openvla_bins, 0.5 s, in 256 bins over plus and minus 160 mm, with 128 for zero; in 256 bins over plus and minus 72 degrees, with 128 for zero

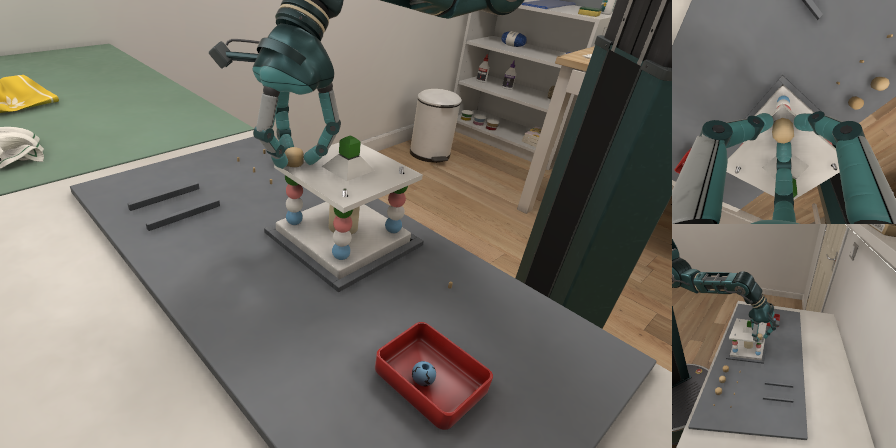R -58 -98 637, -6 83 56, 60 -42 69, 29, tips 0 -23 152, 19 11 152, -20 12 153. Base. Camera 429, 5 -83 -56

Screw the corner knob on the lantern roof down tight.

128 129 128 129 118 122 64 128 127 128 128 128 129 127 128 128 128 128 128
